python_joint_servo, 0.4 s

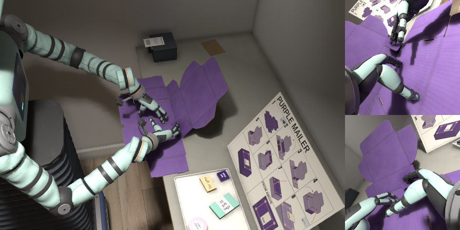R joints 22 13 -17 94 56 -48 78, 540 -32 914, 15 95 -28, 94 -22 -25, 81, tips 13 -11 103, 18 88 104, 3 90 105. L joints 41 25 -42 98 51 -81 50, 503 44 863, 2 -1 -100, -87 49 -3, 81, tips 13 9 103, 17 -89 104, 3 -91 105. Torso joints 284. Base. Camera 392 -895 1956, 13 65 -75, 98 -21 0
right.servo_j([0.384, 0.225, -0.292, 1.643, 0.978, -0.845, 1.363])
right.gripper.move(0.081)
right.move_thumb(0.013, -0.011, 0.103)
right.move_index(0.018, 0.088, 0.104)
right.move_middle(0.003, 0.090, 0.105)
left.servo_j([0.708, 0.445, -0.737, 1.704, 0.882, -1.422, 0.872])
left.gripper.move(0.081)
left.move_thumb(0.013, 0.009, 0.103)
left.move_index(0.017, -0.089, 0.104)
left.move_middle(0.003, -0.091, 0.105)
torso.move(0.284)
base.move(0.000, 0.000, 0.000)

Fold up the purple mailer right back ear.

right.servo_j([0.426, 0.213, -0.339, 1.552, 0.930, -0.751, 1.370])
right.move_thumb(0.013, -0.010, 0.103)
right.move_middle(0.003, 0.089, 0.105)
left.servo_j([0.709, 0.441, -0.739, 1.689, 0.884, -1.421, 0.871])
left.move_thumb(0.014, 0.005, 0.104)
left.move_middle(0.002, -0.091, 0.106)
